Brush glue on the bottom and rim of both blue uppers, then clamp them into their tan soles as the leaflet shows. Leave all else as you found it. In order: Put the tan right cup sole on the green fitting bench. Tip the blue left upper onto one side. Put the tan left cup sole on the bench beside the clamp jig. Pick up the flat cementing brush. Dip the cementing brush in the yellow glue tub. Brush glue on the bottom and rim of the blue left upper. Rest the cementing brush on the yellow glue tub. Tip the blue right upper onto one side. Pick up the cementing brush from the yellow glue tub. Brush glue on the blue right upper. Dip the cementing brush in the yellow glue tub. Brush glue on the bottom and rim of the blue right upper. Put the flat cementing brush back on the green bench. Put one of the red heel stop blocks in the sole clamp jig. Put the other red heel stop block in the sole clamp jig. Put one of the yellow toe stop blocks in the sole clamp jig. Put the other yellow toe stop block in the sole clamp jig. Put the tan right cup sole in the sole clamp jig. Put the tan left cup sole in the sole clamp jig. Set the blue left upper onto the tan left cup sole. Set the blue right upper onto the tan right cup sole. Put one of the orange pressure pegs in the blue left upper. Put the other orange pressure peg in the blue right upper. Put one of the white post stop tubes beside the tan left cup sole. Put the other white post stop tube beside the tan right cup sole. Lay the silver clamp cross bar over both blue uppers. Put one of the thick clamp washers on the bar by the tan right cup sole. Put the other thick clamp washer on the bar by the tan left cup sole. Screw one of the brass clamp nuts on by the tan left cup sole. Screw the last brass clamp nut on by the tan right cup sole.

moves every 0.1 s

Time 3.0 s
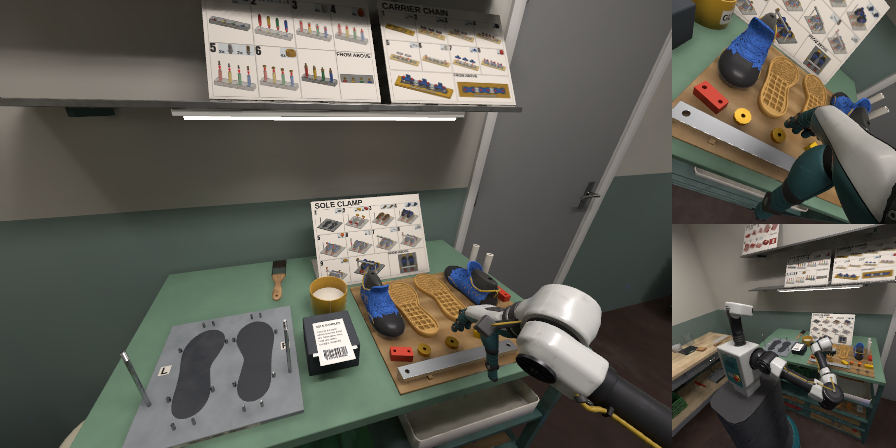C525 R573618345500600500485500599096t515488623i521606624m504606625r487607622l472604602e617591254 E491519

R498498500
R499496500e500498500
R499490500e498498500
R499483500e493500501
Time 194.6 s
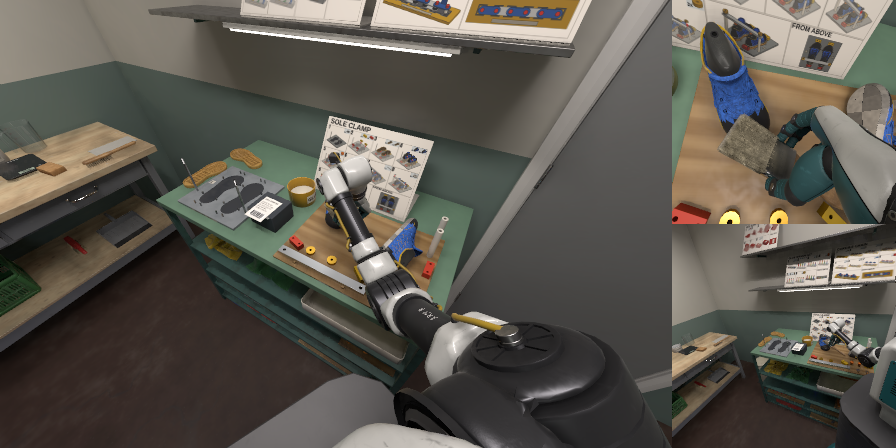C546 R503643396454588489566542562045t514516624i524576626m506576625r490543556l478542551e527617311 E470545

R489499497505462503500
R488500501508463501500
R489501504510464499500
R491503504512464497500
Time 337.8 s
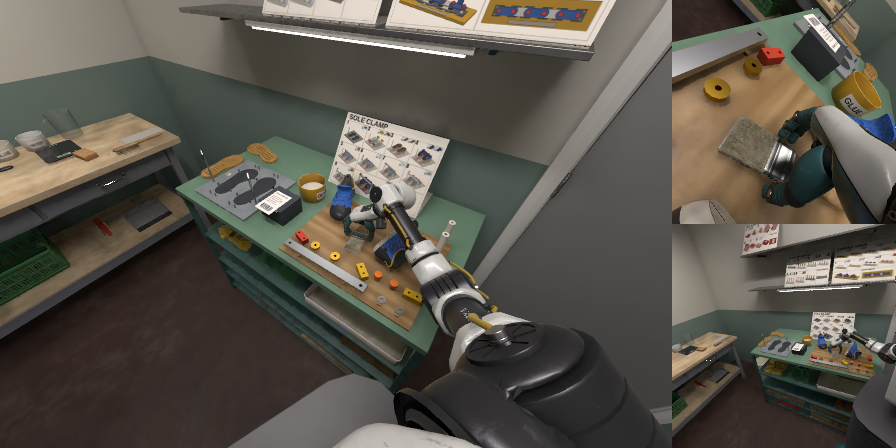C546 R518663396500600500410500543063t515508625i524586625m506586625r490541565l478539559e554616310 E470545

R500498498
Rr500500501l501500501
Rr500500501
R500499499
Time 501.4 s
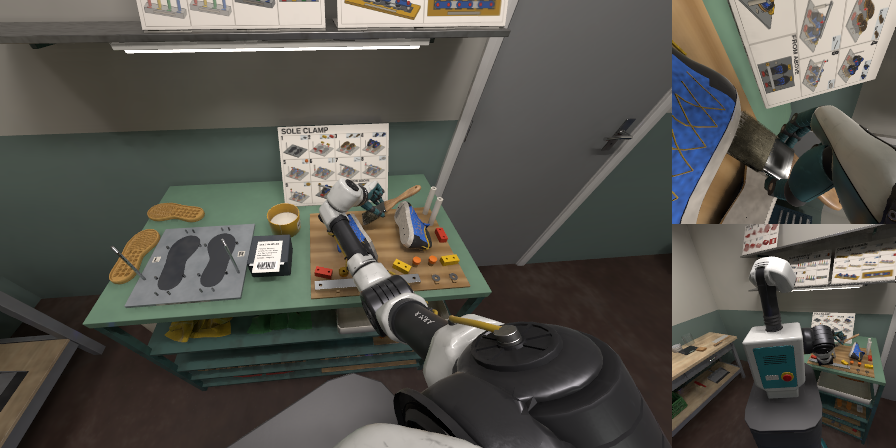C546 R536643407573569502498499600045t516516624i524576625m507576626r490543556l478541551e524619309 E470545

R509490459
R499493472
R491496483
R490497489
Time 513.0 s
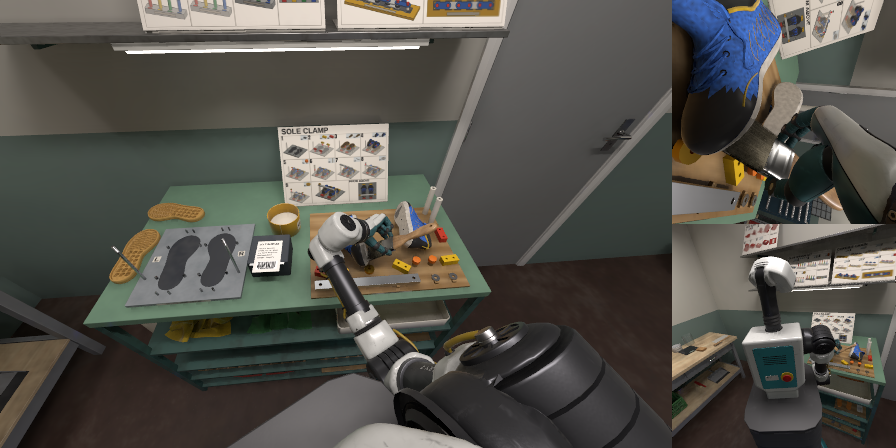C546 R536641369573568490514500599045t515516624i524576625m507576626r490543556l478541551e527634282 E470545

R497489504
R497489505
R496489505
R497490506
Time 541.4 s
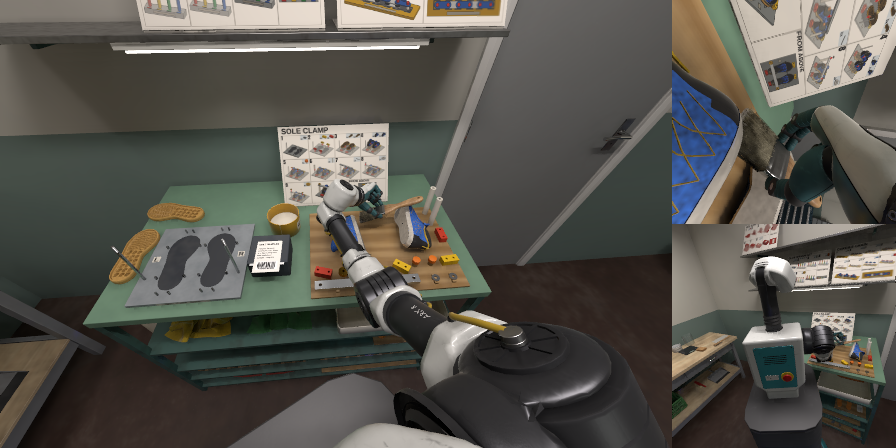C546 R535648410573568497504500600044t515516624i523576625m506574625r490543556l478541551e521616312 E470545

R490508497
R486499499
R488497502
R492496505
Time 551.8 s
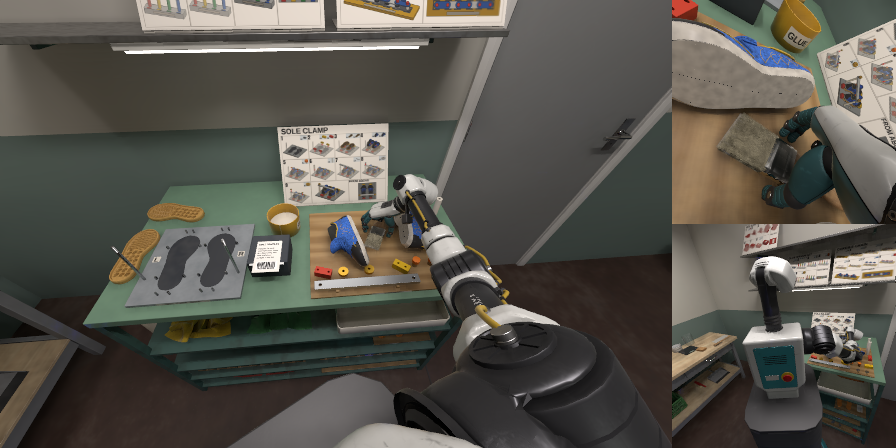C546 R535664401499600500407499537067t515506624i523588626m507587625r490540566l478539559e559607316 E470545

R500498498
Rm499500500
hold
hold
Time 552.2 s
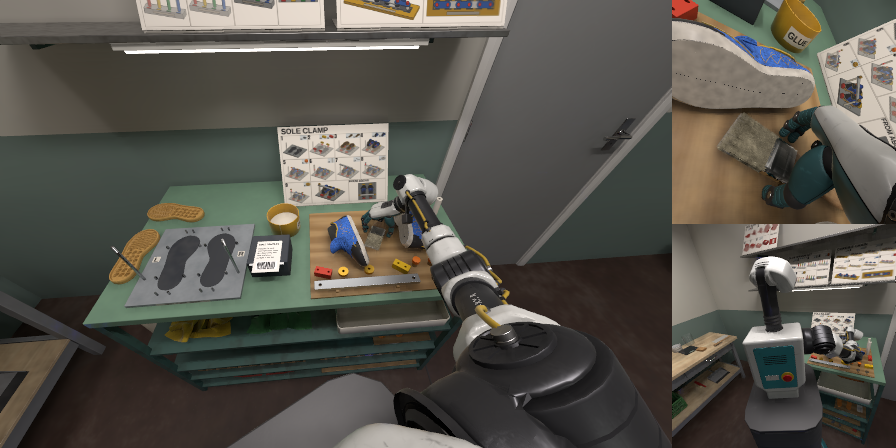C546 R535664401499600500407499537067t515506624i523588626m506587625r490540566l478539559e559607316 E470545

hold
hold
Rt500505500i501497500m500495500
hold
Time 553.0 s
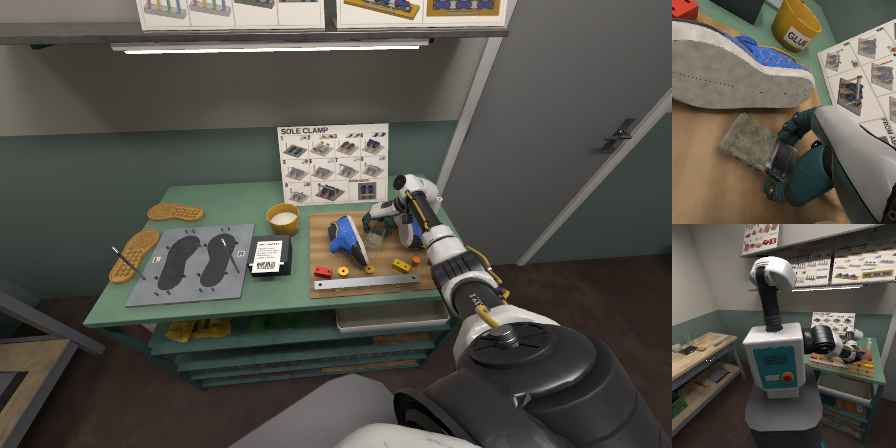C546 R535664401499600500407499537053t515513624i524582626m506580625r490540566l478539559e559607316 E470545

Rt500504500i500496500m500495500
Rt500504500i500495500m500495500
Rt500499500i500495500m501500500
R499498498i500494500m500501500
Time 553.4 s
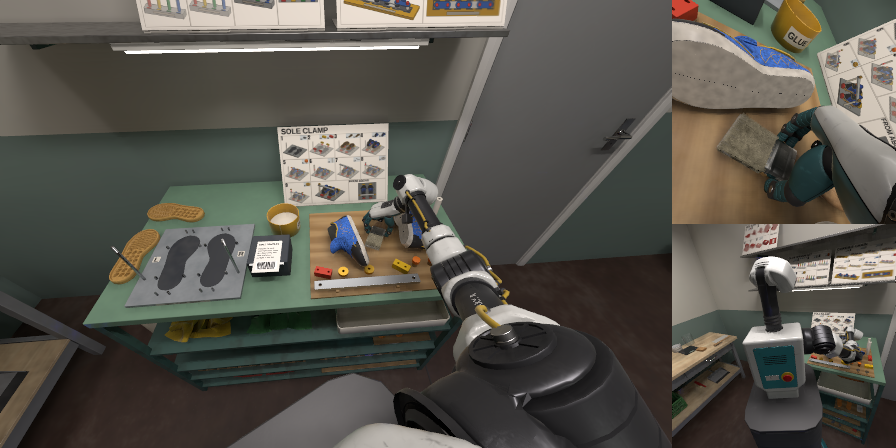C546 R535664401499600500407499537049t515513624i524577626m506578625r490540566l478539559e559607316 E470545

Rt500501500i500499500m500499500
Rt501514499i499495499m500493499r500500499l501500499
Rt502526496i499490498m500488497r500500497l501500497
Rt503532492i499485496m500485495
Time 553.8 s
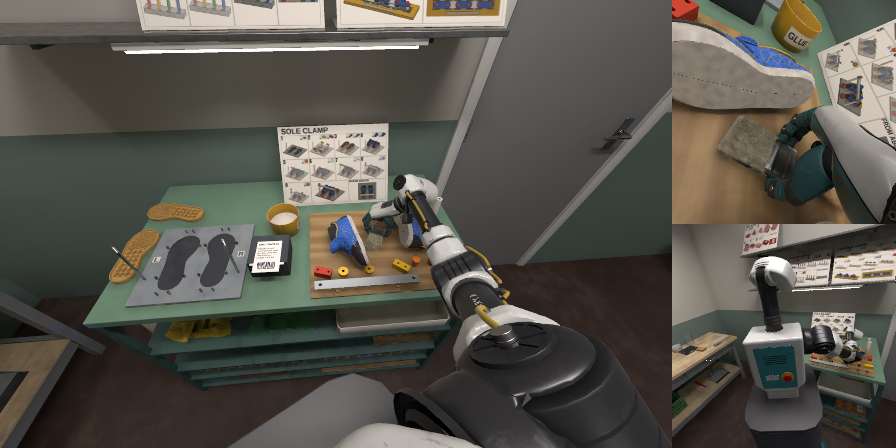C546 R535664401499600500407500537046t515515625i524576626m506576625r490540564l479539558e559608316 E470545

Ri499486497r500500497l501500497
Rt503532492i498484497m499484496r500500497l501501497
Ri498484497
Rr500500497l500500498
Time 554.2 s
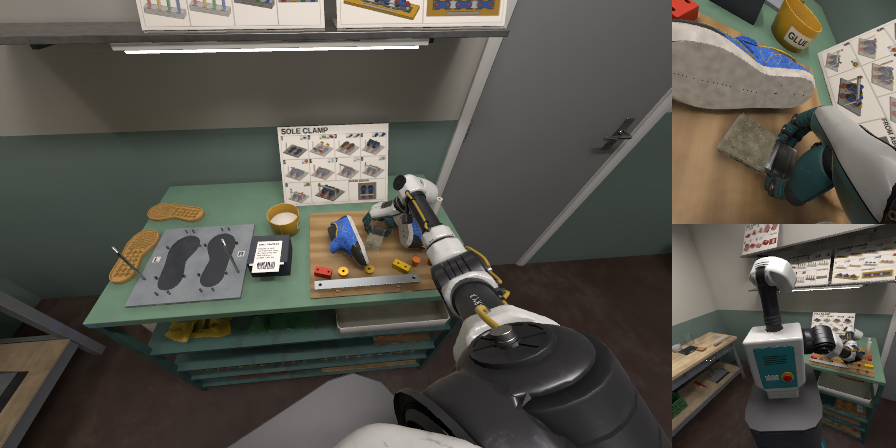C546 R534664401499600500407500537045t515516624i523576625m506576625r490540561l479540554e559608316 E470545

Rr500501497l500500498
R500491499
R500478499
R500466499m500484495r499501498l500501499
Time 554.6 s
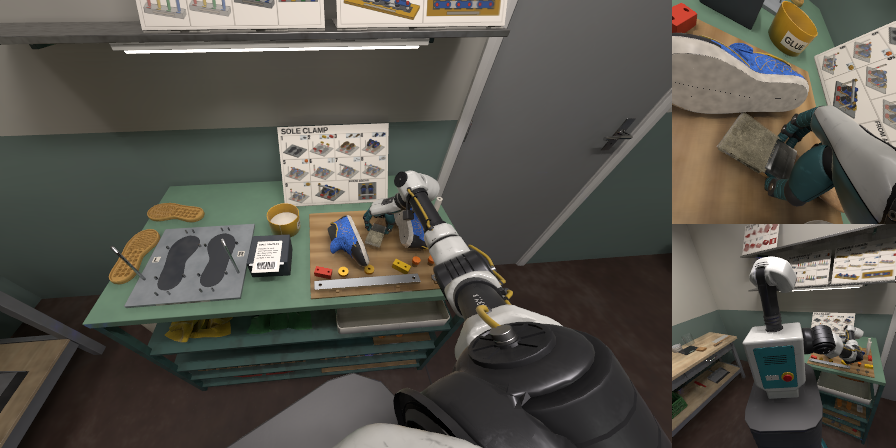C546 R535659401499600500407499537045t515516624i523576625m506576626r490541558l479540553e560607315 E470545

R499460498
R499459498500503499500
R499461499499509499500r500501499l500501499
R499468500498516498500
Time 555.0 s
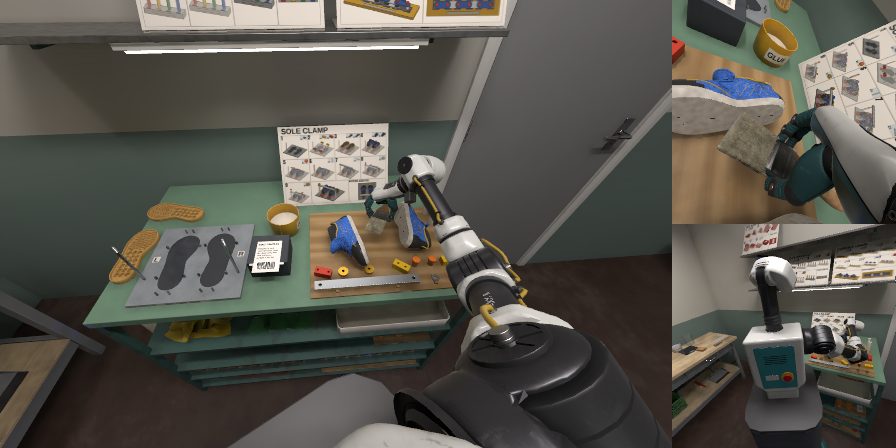C546 R534643401501600499411501545045t515516624i524576625m507576626r490542556l478541551e566604315 E470545

R498477501497524497500
R497483501497530497500
R497486500498534497500
R498486500499537497500
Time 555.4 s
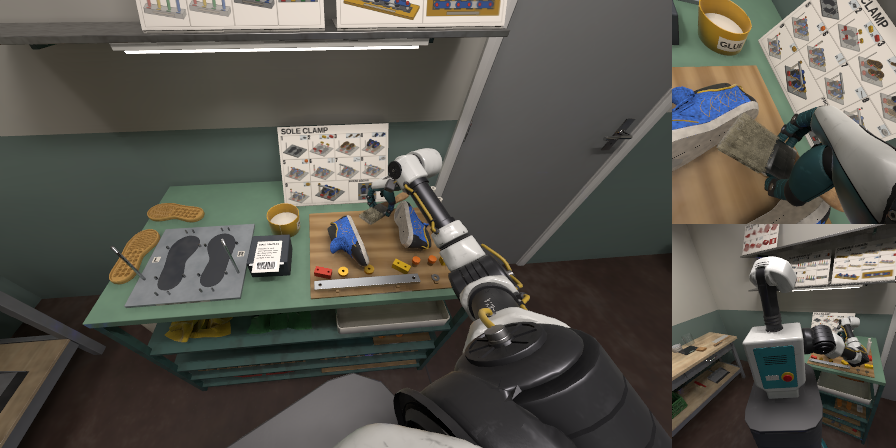C546 R534637402504600494439507579045t515516624i524576625m507576626r490542556l478542551e567607312 E470545

R498486499500538497500
R499487498500537498500
R499488498501537498500
R500488498502538498500
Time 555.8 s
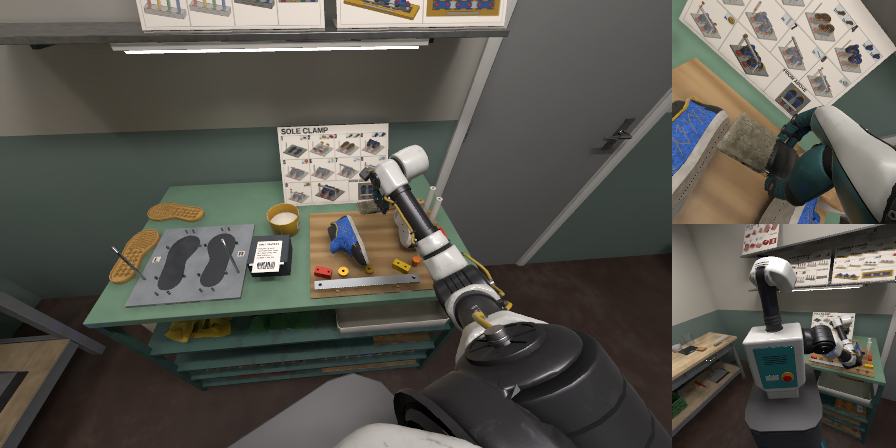C546 R534632402503600494488507599045t515516624i524576625m507576626r490542556l478542551e560612310 E470545

R500488498503538499500
R500489498503537499500
R500490497502536499500
R500491497502533500500
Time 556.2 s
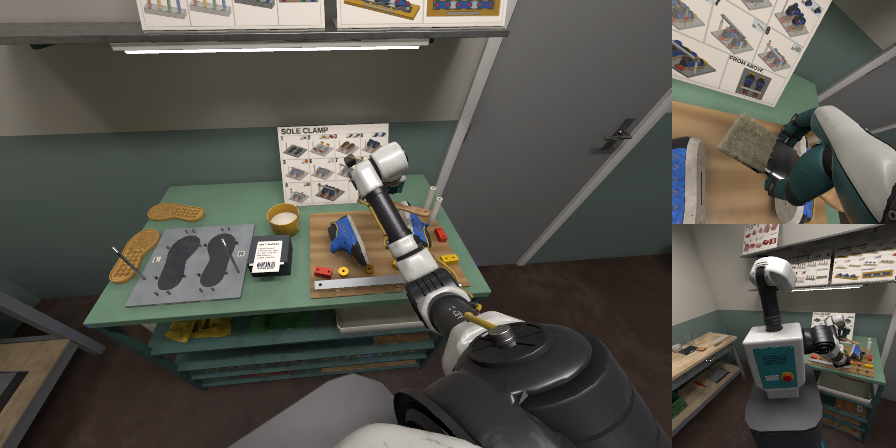C546 R534628401500600497540503592045t515516624i524576625m507576626r490542556l478542551e547616311 E470545

R500492497502528500500
R500493497502522499500
R500494497501516499500
R500495498501510499500
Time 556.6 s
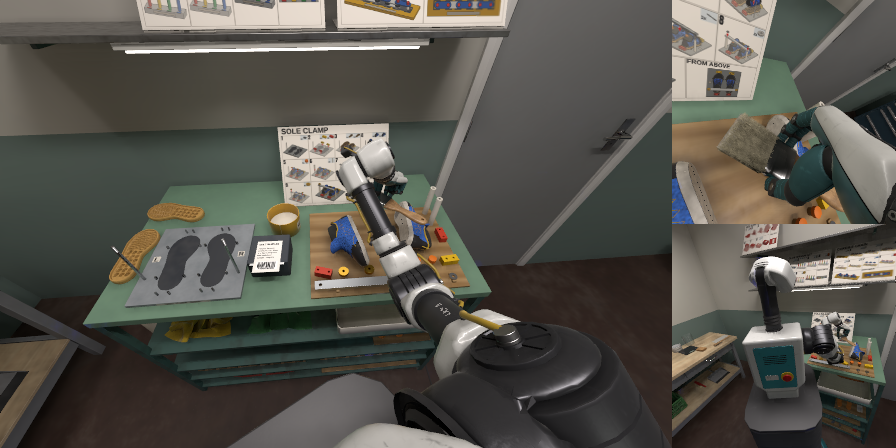C546 R535626401500600500565500576045t515516624i524576625m507576626r490542556l478542551e538616313 E470545

hold
hold
hold
B501501504
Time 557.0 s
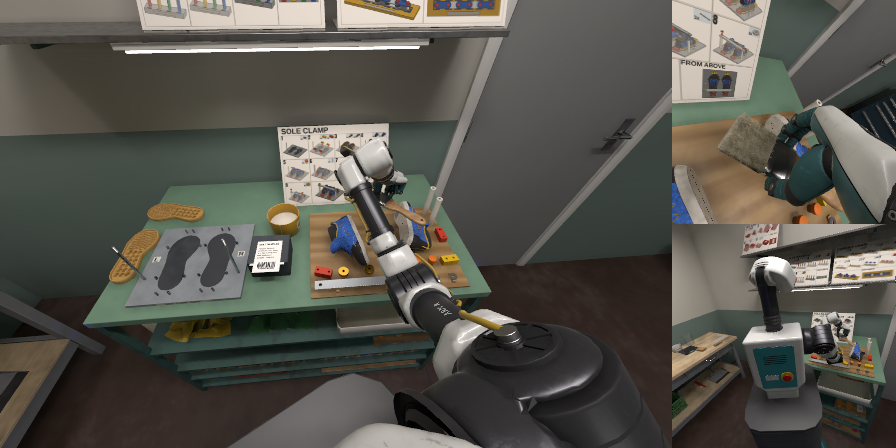C546 R535626401500600500566500575045t515516624i524576625m507576626r490542556l478542551e537615313 E470545

B503504514
B506508528
B509512543
B512515555
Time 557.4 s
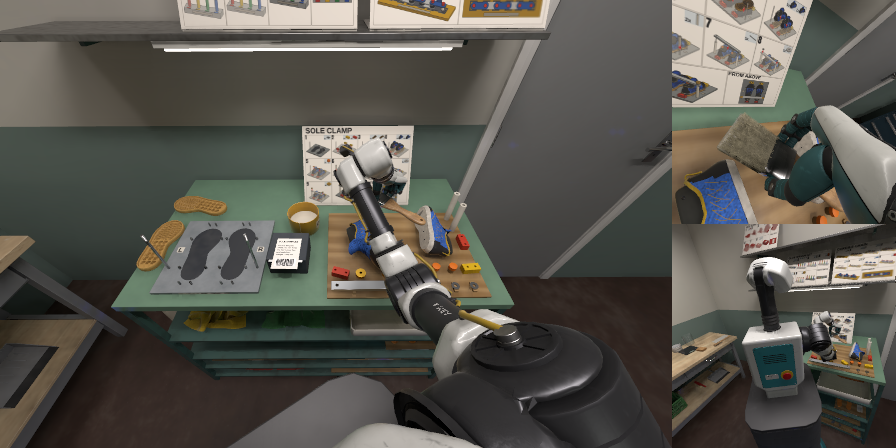C546 R534626401500600500566500575045t515516624i524576625m507576626r490542556l478542551e538615313 E470545

B514518563
B515519569
B514520571
B514520571
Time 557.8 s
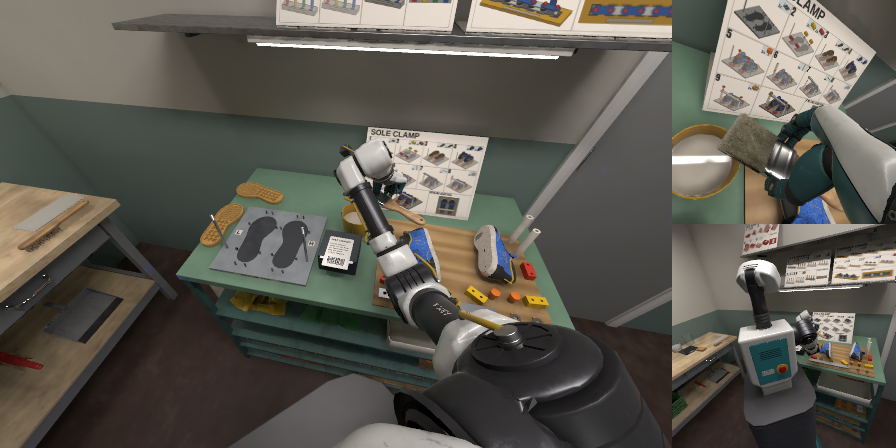C546 R534626401500600500566500575045t515516624i524576625m507576626r490542556l478542551e540615311 E470545

B513518564
B512515556
B509512545
B506508531
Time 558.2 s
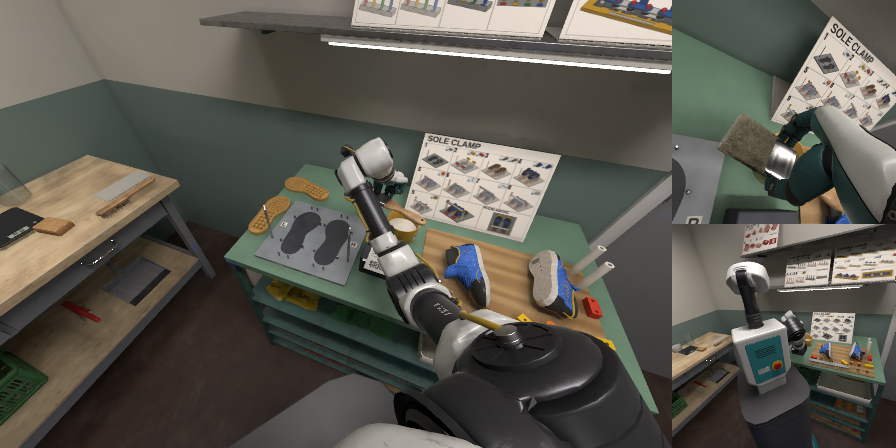C546 R535626401501600500566500575045t515516624i524576625m507576626r490542556l478542551e540615312 E470545

B504505516
B503501509
R500498498 B507498515
B513497530
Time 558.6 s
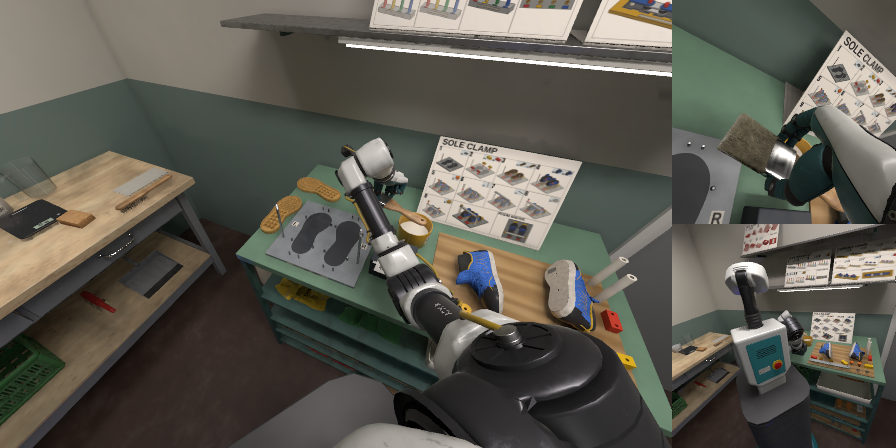C545 R535626402500600500566500575045t515516624i524576625m507576626r490542556l478542551e538616314 E470545

B519496544
B525496556
Rt501532492i499485497r500501499 B529495564
B531495570
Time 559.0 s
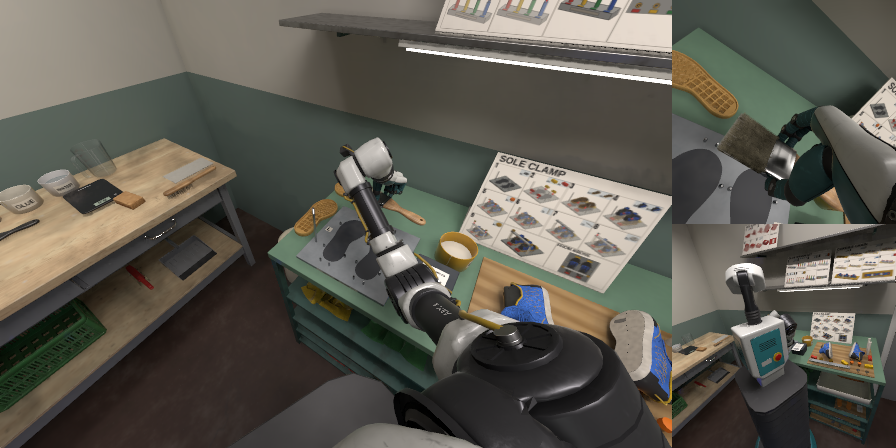C546 R534626401500600500566500575045t515516624i524576625m507576626r490542556l478542551e539615311 E470545

B531495571
B530495569
B527496562
B522496551
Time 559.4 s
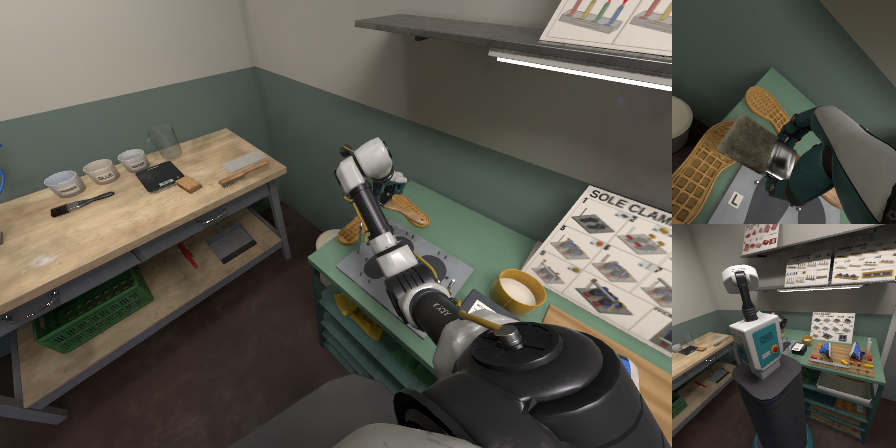C546 R534626400501600500566500575045t514516624i524576625m507576626r490543556l478542551e539615310 E470545

B517497539
Rt503532492m499483494 B510498524
hold
hold
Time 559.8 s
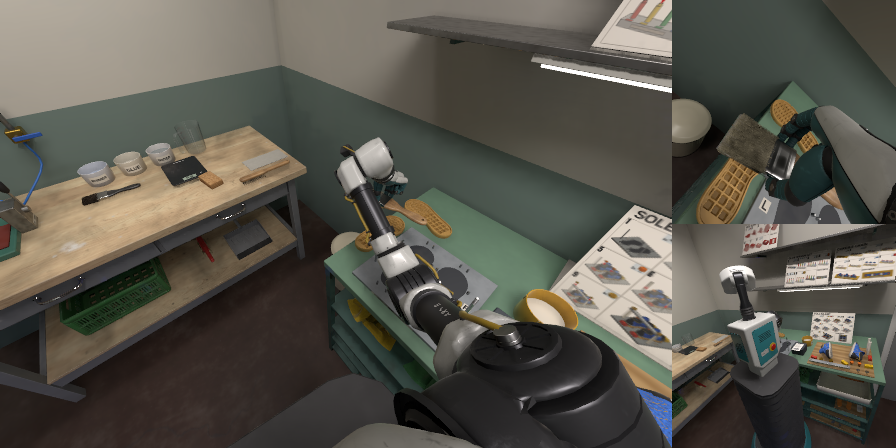C546 R535626400501600500566500575045t514516624i524575625m507576626r490543556l478542551e538616312 E470545

hold
hold
hold
hold
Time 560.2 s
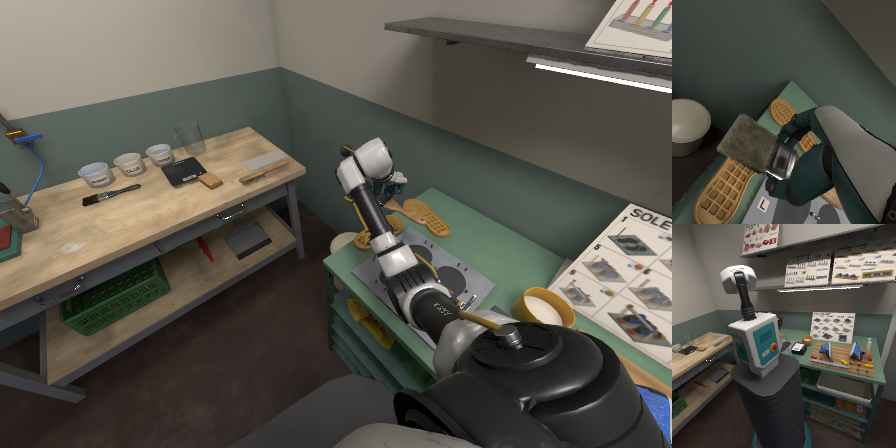C546 R535626401500600500566500575045t514516624i524575625m507576625r490543556l478542551e537615314 E470545

hold
hold
Rt504532492
hold
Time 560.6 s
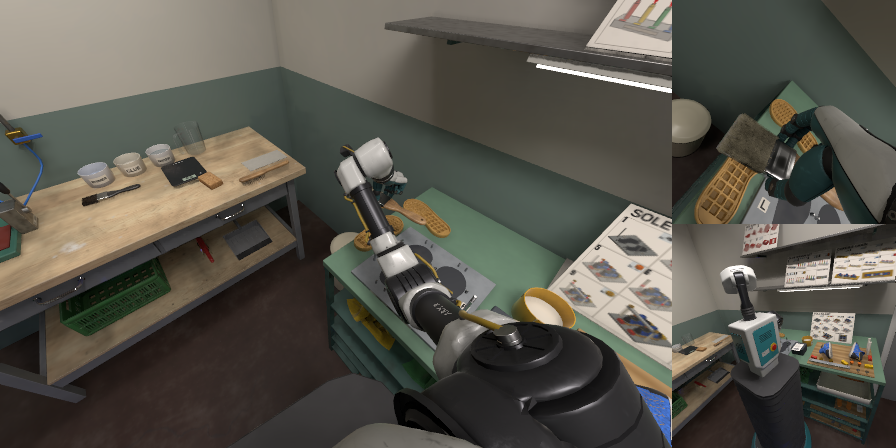C546 R535626401500600500566500575045t515516624i524576625m507576625r490543556l478542551e537615313 E470545

hold
R508501498499502500500
R521505496498506499500
R538510494497511499500
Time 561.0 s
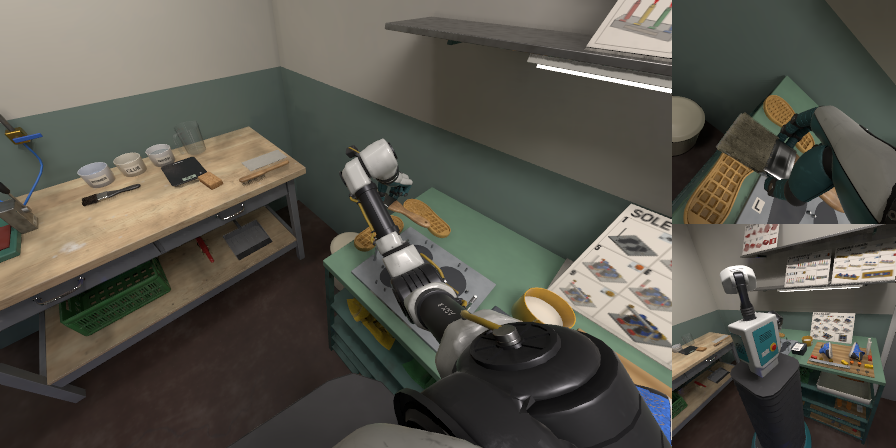C546 R540628400501600498570501571045t516515624i524576625m507575625r490543556l478542551e540615313 E470545

R551514493496514499500
R559515494494516499500
R560515494493516500500
R560515493494516501500
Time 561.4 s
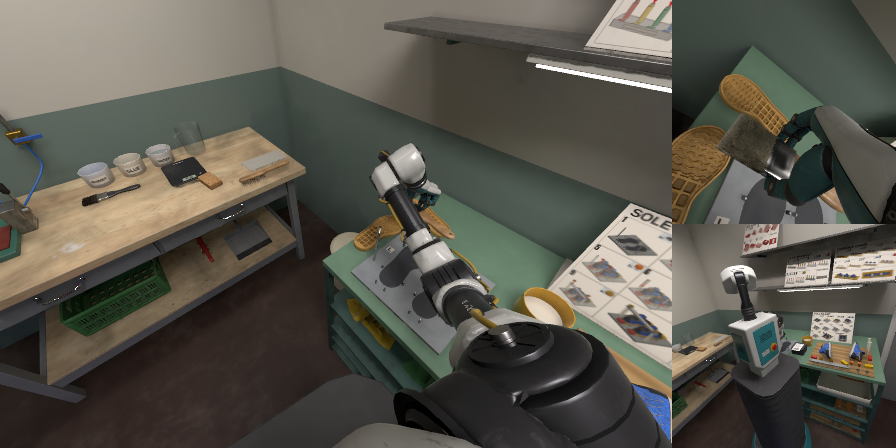C546 R564636398500599489584506553045t516516624i524576625m507575625r490543556l478542551e554612313 E470545

R561515491496516502500
R559515489498515501500
R559516486499513500500
R558518483502512499500
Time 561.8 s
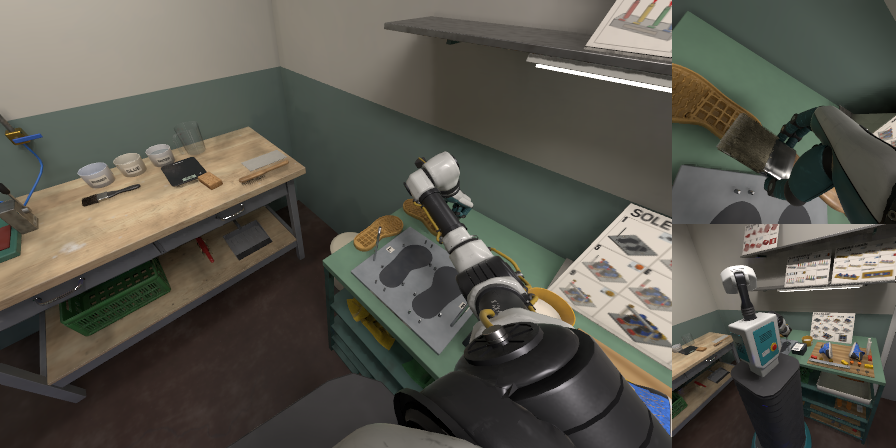C546 R589643393495599487593509535045t516515624i524576625m507575625r490543556l478542551e570606311 E470545

R559519481504512498500
R557519481505512497500
R556519481506512496500
R550521483505511496500
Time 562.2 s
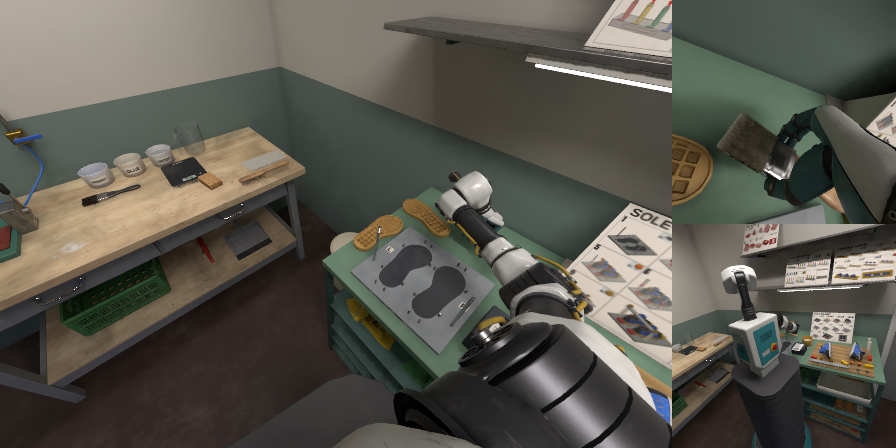C546 R613653386498600495598503518045t516515624i524576625m507575625r490543556l478542551e585600303 E470545

R542522485504509497500
R528523489503506498500
R512522494
R501516498
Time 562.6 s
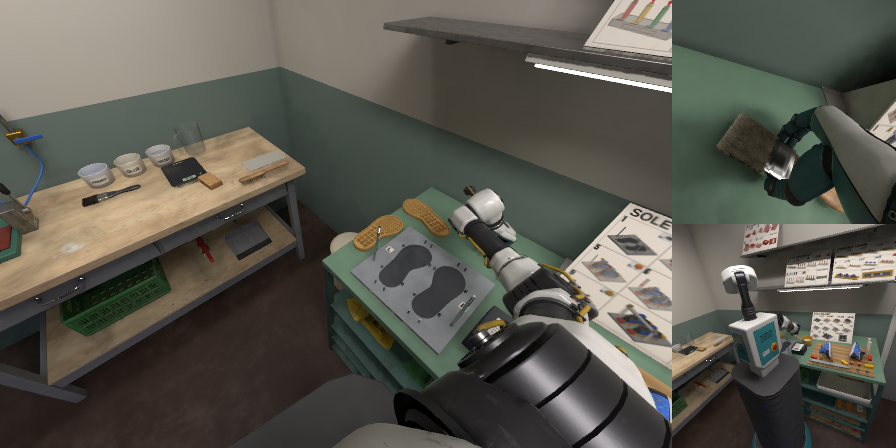C546 R623663383499600498599501511045t516515624i524576625m507575625r490543556l478542551e586601300 E470545

hold
R498499499
hold
R499498498
